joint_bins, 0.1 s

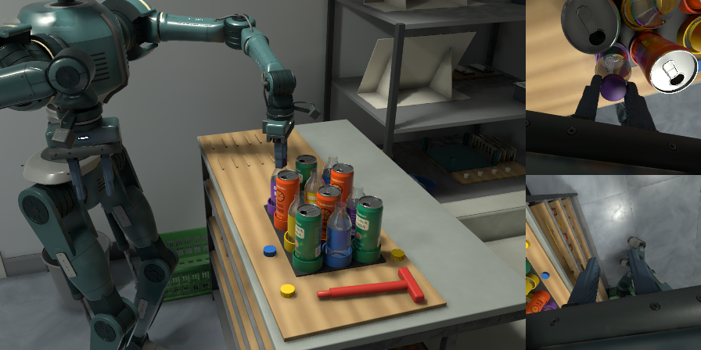R joints 133 86 -120 111 -83 101 -96, 359 -429 333, 1 0 -100, -85 -53 -1, 36. L joints 87 20 -101 74 -90 77 -123, 534 92 170, 1 0 -100, 5 -100 0, 30. Torso joints 466. Base. Camera 888 -1073 763, -29 84 -46, 95 32 -2

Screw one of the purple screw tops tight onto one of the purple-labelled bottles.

128 128 128 128 128 128 128 84 129 128 130 127 130 130 102 47 128 128 128 128
